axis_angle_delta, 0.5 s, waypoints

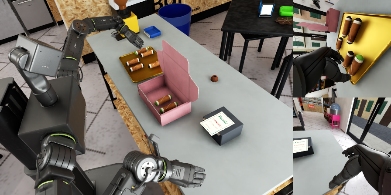R 469 -301 161, 25 43 -87, 87 -50 0, 81, tips 13 -10 103, 18 89 104, 3 90 105, -11 90 102, -24 88 86. L 439 631 68, 56 14 -82, -24 97 0, 42, tips 12 -12 105, 17 -66 106, 3 -66 105, -11 -66 102, -23 -68 92. Base. Camera 373 -612 812, 3 71 -70, 98 -17 -13

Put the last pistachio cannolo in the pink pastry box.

right position: 0.0 0.0 0.0; thumb: 0.0 0.0 0.0; index: 0.0 0.0 0.0; middle: 0.0 0.0 0.0; ring: 0.0 0.0 0.0; little: 0.0 0.0 0.0
left position: 1.1 0.3 -4.9; rotation: 0.69 0.47 0.55 0.1; thumb: 0.0 0.0 0.0; index: 0.0 0.0 0.0; middle: 0.0 0.0 0.0; ring: 0.0 0.0 0.0; little: 0.0 0.0 0.0
base: 0.0 0.0 0.0
